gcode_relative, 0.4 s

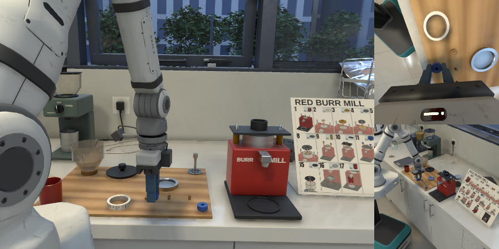R 324 289 850, 1 0 -100, 51 86 0, 25. Base. Camera 154 -308 1158, 39 90 -21, 92 -39 2

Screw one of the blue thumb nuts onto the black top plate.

G91 G1 X0.1 Y0.2 Z1.2 A0.0 B0.0 C0.0 S15.8
